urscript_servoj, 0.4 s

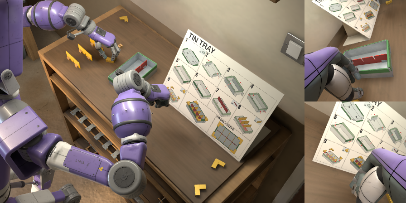R joints 124 72 -74 125 -115 90 -112, 497 -287 149, 0 0 -100, 95 -31 0, 0, tips 21 44 80, 17 48 124, 6 44 74, -10 40 66. L joints 111 45 -71 105 82 -60 5, 552 63 94, 3 -8 -100, -60 80 -8, 18, tips 15 -31 124, 24 -63 125, 6 -64 125, -10 -41 66. Torso joints 328. Base. Camera -17 -835 1184, 40 44 -80, 73 -68 -1
servoj([2.1601, 1.2509, -1.2928, 2.1782, -2.0048, 1.5769, -1.9545]) # right
rq_move(255) # right
set_thumb([0.021, 0.044, 0.080]) # right
set_index([0.017, 0.048, 0.124]) # right
set_middle([0.006, 0.044, 0.074]) # right
set_ring([-0.010, 0.040, 0.066]) # right
servoj([1.9401, 0.7843, -1.2420, 1.8251, 1.4338, -1.0545, 0.0906]) # left
rq_move(207) # left
set_thumb([0.015, -0.031, 0.124]) # left
set_index([0.024, -0.063, 0.125]) # left
set_middle([0.006, -0.064, 0.125]) # left
set_ring([-0.010, -0.041, 0.066]) # left
set_torso([0.328])
set_base([0.000, 0.000, 0.0000])

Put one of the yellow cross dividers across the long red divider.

servoj([2.1602, 1.2502, -1.2931, 2.1786, -2.0059, 1.5781, -1.9539]) # right
set_thumb([0.022, 0.044, 0.081]) # right
set_index([0.017, 0.047, 0.124]) # right
set_middle([0.006, 0.043, 0.074]) # right
servoj([1.9177, 0.9657, -1.2346, 2.0621, 1.2357, -1.1017, 0.4720]) # left
set_thumb([0.015, -0.030, 0.124]) # left
set_index([0.023, -0.063, 0.125]) # left
set_ring([-0.010, -0.040, 0.065]) # left
